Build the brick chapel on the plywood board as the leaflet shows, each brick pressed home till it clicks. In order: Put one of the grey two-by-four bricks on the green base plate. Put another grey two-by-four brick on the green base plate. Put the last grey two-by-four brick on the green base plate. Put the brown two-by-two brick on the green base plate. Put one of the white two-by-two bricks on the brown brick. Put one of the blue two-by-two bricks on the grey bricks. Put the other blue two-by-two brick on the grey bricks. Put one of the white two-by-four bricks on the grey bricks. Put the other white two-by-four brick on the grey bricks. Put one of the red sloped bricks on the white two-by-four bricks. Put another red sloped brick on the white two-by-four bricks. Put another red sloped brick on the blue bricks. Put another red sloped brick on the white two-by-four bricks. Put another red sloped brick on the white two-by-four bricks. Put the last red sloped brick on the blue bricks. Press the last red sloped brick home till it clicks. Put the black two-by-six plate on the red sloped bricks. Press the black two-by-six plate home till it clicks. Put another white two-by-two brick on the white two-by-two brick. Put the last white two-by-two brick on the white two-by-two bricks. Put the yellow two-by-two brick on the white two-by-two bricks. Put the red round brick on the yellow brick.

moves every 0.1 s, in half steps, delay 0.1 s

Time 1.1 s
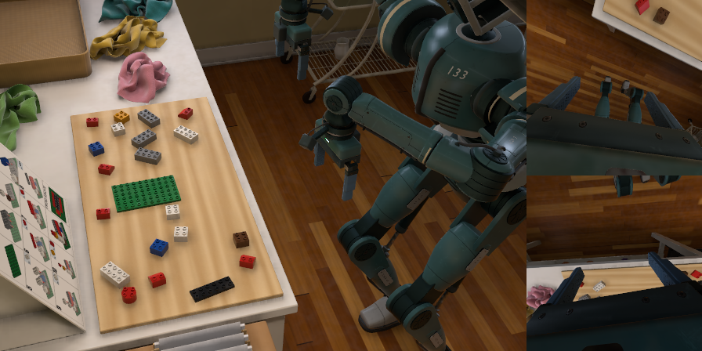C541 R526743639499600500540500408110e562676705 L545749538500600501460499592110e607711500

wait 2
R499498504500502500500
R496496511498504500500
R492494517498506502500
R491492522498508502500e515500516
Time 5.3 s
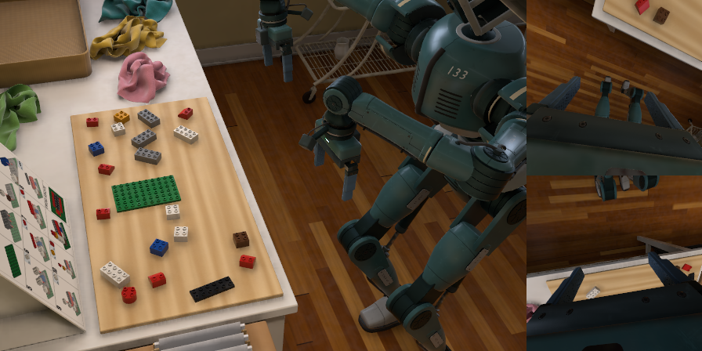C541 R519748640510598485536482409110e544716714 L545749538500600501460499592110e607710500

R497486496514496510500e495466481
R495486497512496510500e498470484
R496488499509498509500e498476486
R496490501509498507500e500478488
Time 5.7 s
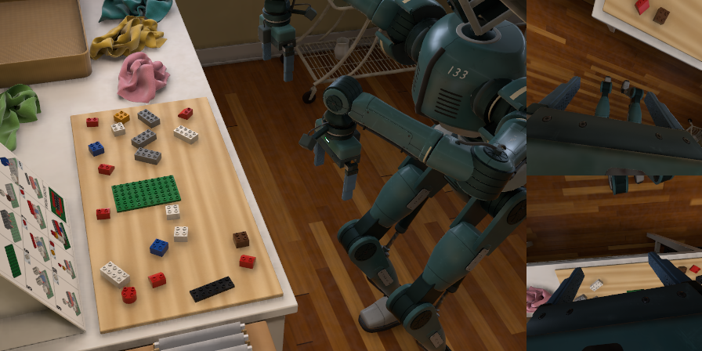C541 R518745639504600494539493408110e543708710 L545749538500600501460499592110e607710500

R496490501507500505500e501482490
R498492500505500503500e501488494
hold
hold
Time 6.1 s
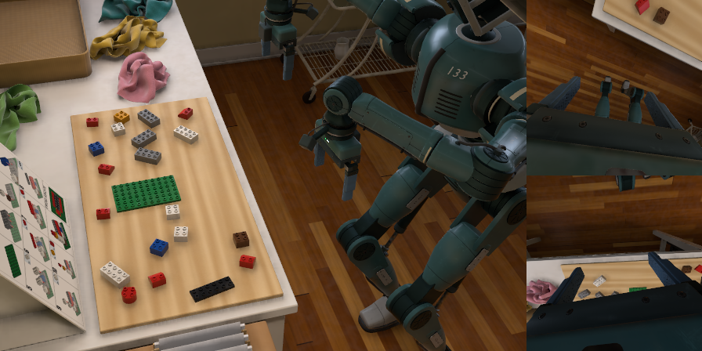C541 R517743639500600500540500408110e543704708 L545749538500600501460499592110e607710500

hold
B502499500
B507496498
B516490495
B525485492
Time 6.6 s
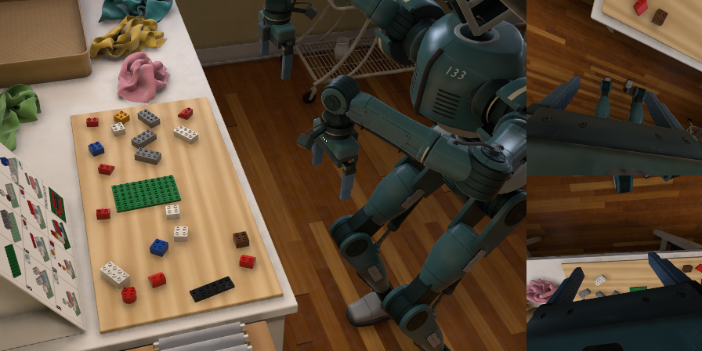C541 R517743639500600500540500408110e542704708 L543749538500600501460499592110e606710500

B534480490
B541475488
B547472486
B552469484
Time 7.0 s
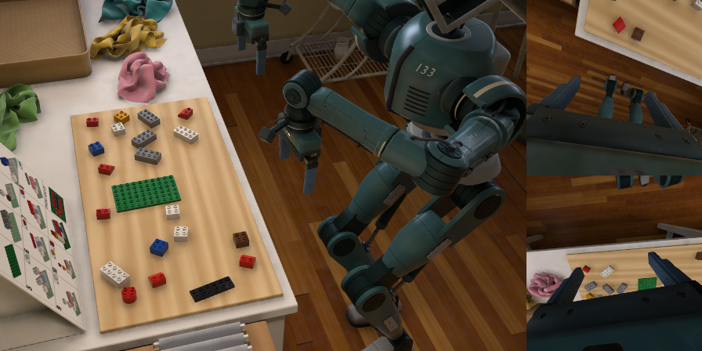C541 R498743646500600500537500407110e529704713 L522749544500600501463499593110e587710503

B556466483
B557465483
B558464483
B557465483
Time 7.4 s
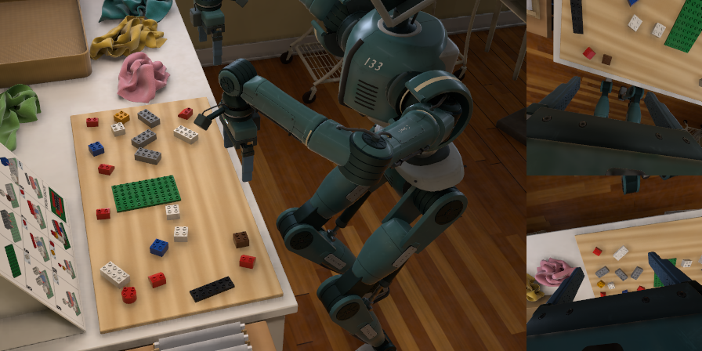C541 R472743657500600500532500405110e506704722 L490749554500600501468499595110e554710510

B555467484
B552469484
B546472486
B541475488
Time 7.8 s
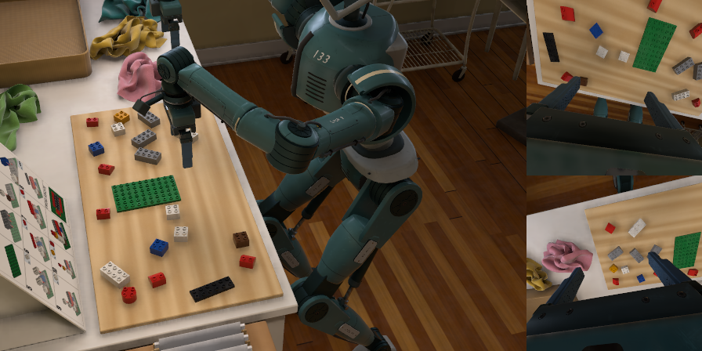C541 R449743668500600499528499404110e484704732 L463749564500600501472499596110e520710518

B534479490
B526484492
B517490495
B508495497
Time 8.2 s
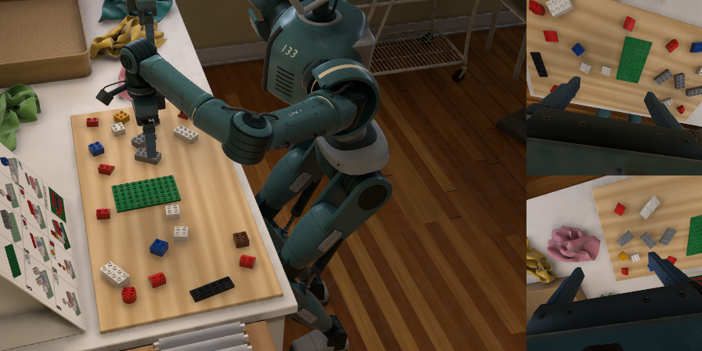C541 R432743677500600499525499403110e470704740 L442749573500600501475499597110e499710525

hold
hold
hold
hold
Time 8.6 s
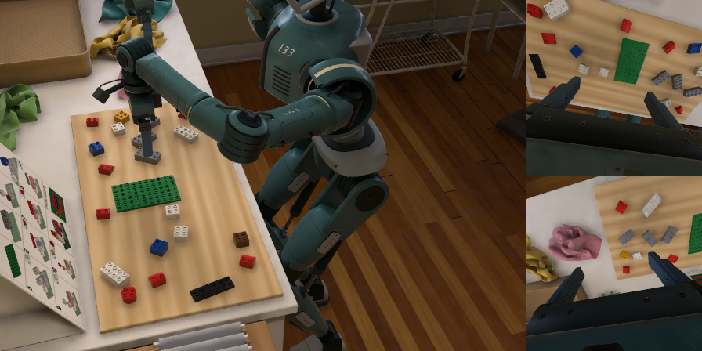C541 R431743678500600499524499403110e468704741 L441749574500600501476499597110e497710526

hold
hold
R500512488500506500460 L513510494500500500460
R502526471500512500460 L528522486500500500460
R503548449500518500460 L551542474500500500460
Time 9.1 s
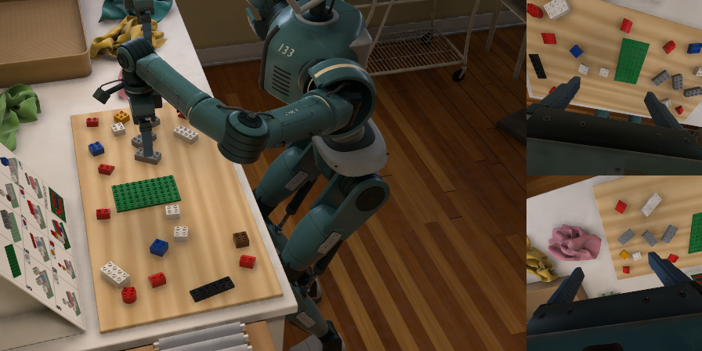C541 R431744677500600499523499403109e468704740 L442749573500600501475499597109e497710525

R504568429500524500460 L573560463500500500460
R503582415500526500460 L587572457500500500460
R504588406500528502464e453504430 L594576454500500500464
R504588406500528502500 L596576453
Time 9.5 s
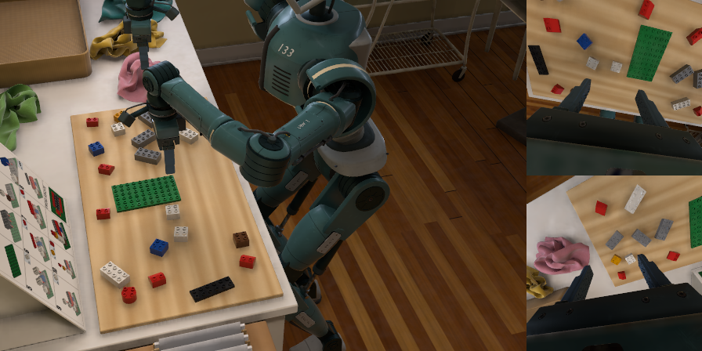C541 R432757662500600500507500400073e460706732 L456761566499600500475499597072e510717514

R504586406500528500500 L594576454
R504588406498528500500 L594576454
R504588406498528502500 L592576454502502498500
R503586409498528502500 L591572456
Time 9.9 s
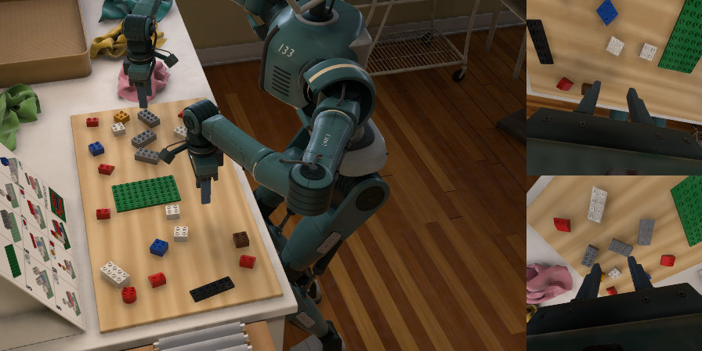C541 R433776642501600501486501401046e450709714 L477778556499600500475500597045e531725504

R502576417498526500500 L581564460
R501556439498520500500 L560548471
R501534464498512502500 L536528483
R500516484 L517514493
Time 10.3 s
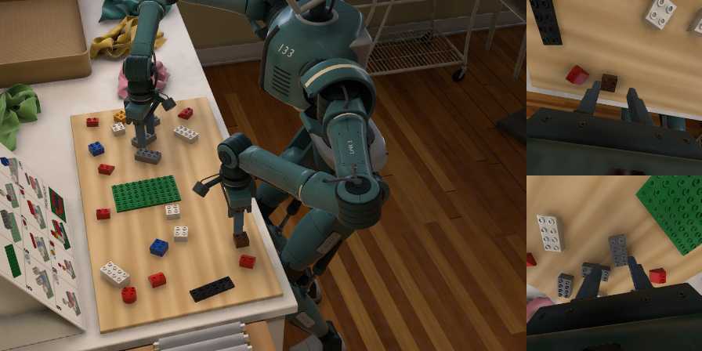C541 R433791626501600500469501405046e445717696 L493791548500600501476499597045e553730501

hold
R498500498500500500500
hold
R500500500
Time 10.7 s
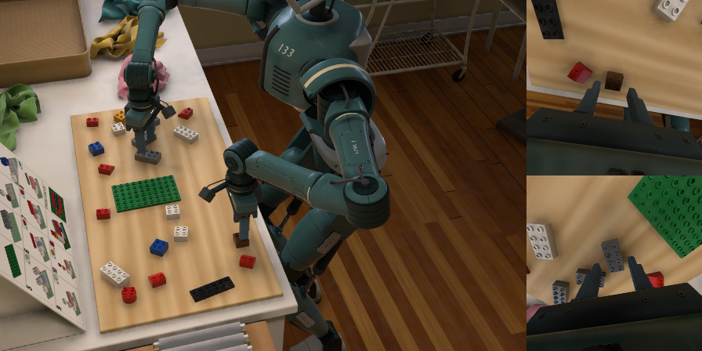C541 R434795623500600500466500406046e445718694 L496794546500600500476500597045e556730502

R500502502
R500512502e500500498
R500526502e499504496
R500536502
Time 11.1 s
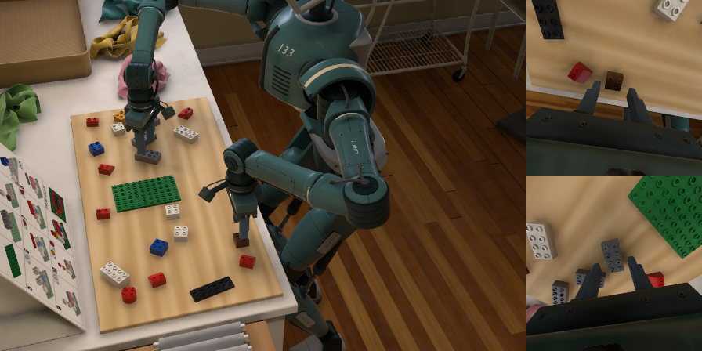C541 R433796623500600500466500406046e445719694 L496794546500600500476500597045e556730502

R500538502
R500526500
R500516500500500500472
R500508500
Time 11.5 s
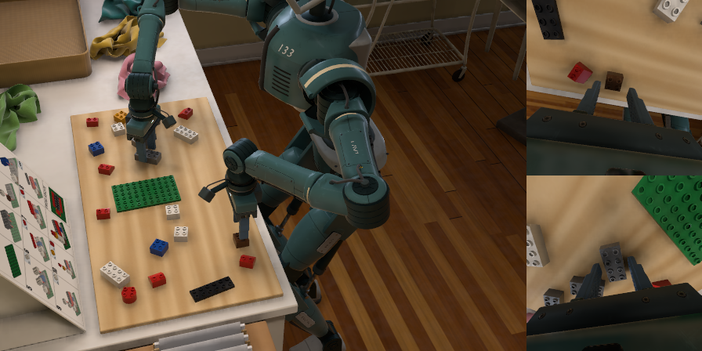C541 R434803623500600500466500406046e444722693 L496794546500600500476500597045e556730502

hold
hold
hold
hold
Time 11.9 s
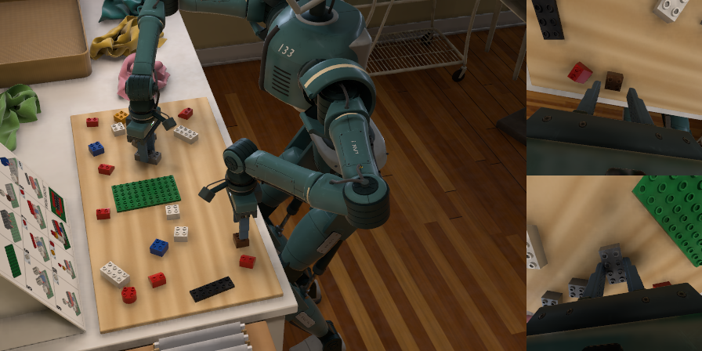C541 R434804623500600500466500406031e444722693 L496794546500600500476500597045e556730502

hold
R500486500
R500470500
R501456492500504500500
R505450481500512500500
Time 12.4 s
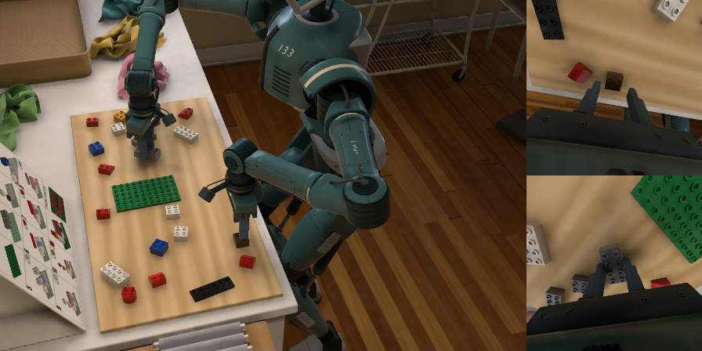C541 R433801623500600500466500406031e444721693 L496794546500600500476500597045e556730502

R509462452500530500500
R513478423500552500500
R518492402500568500500
R519500396500576502500
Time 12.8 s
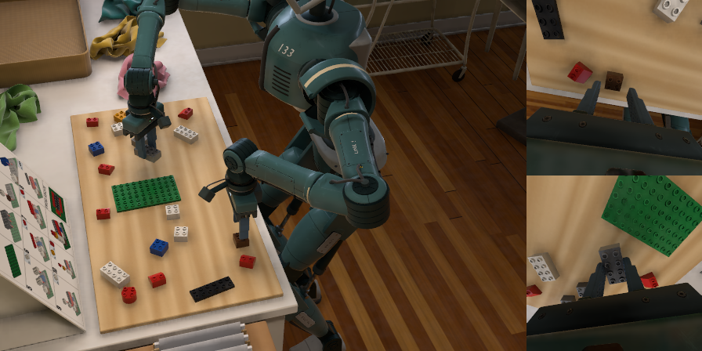C541 R436792611500600500440500420031e445717685 L496794546500600500476500597045e556730502

R518508402498576502500
R516514415498572502500
R510520446498554502500
R504524473498536500500
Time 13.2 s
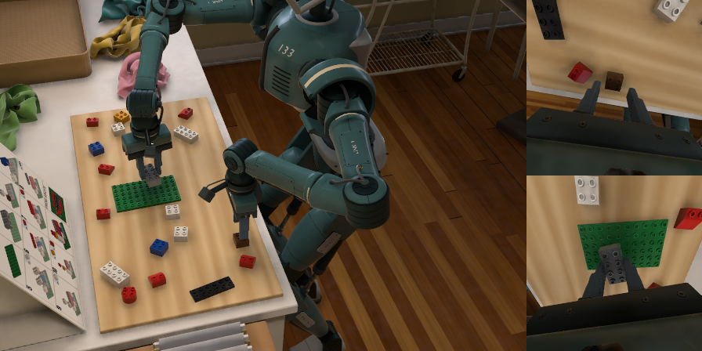C541 R439794593500600500410500457031e449720665 L496794546500600500476500597045e555730502

R499516492498518500500
R500506498
hold
hold
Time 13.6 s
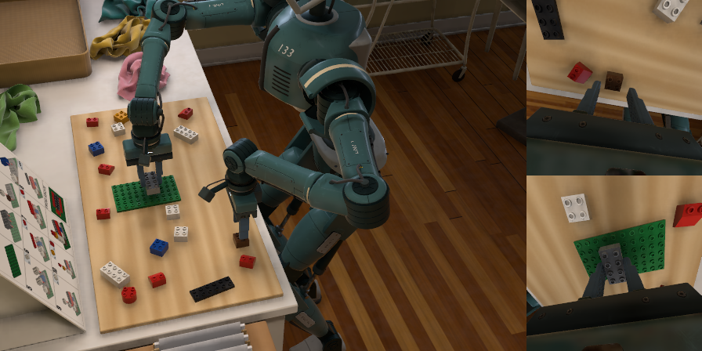C541 R439797589500600500404500473031e450722661 L496794546500600500476500597045e556730502

R498512502
R499522504e500506498
R499522504e500506498
R500516500e502502498
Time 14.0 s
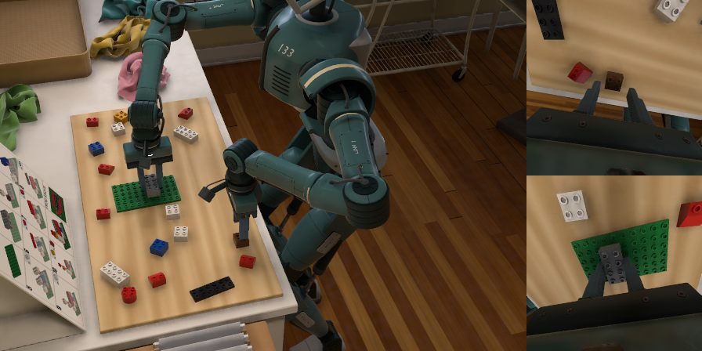C541 R439800590500600500404500473031e450723661 L496794546500600500476500597045e556730502

R498510498e502502498
R496504499e500506500
R497504496e502502498 L500500498
R499504496e501502496
